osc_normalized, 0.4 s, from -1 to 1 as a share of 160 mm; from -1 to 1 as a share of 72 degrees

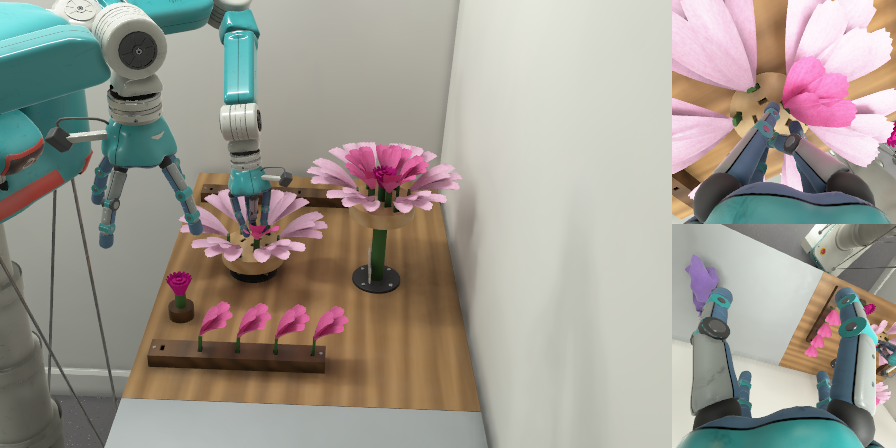R 512 -152 447, 0 0 -100, 0 100 0, 126, tips 0 -73 123, 72 0 123, 0 72 123, -72 0 123. L 369 346 115, 19 -9 -98, 66 -73 20, 0, tips 0 -23 109, 16 0 131, 0 -27 131, -18 0 131. Base. Camera 1065 -817 946, -35 78 -52, 90 43 4

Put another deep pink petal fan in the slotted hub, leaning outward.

[0.000, 0.000, 0.000, 0.000, 0.000, 0.000, -1.00, 0.000, 0.000, 0.000, 0.000, 0.000, 0.000, 0.000, 0.000, 0.000, 0.000, 0.000, 0.000, -0.010, -0.161, 0.366, -0.030, 0.045, 0.127, 1.00, 0.000, 0.000, 0.000, -0.008, 0.000, 0.000, 0.000, 0.000, 0.000, 0.000, 0.000, 0.000, 0.000, 0.000, 0.000]
